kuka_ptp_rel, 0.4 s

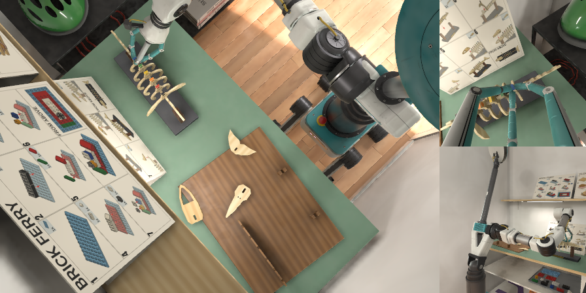R joints 133 103 -83 103 -95 89 -29, 526 -590 155, 52 -12 -85, -78 -48 -41, 3, tips 0 -7 199, 10 5 200, -5 2 198. Torso joints 126. Base. Camera 624 -103 1468, -8 -9 -99, -73 68 0

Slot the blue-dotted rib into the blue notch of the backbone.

GRIP(8.0)
SET_thumb({thumb_x 0.0, thumb_y -6.5, thumb_z 0.8})
SET_index({index_x 8.8, index_y 6.0, index_z 3.0})
SET_middle({middle_x -5.5, middle_y 1.3, middle_z 1.6})
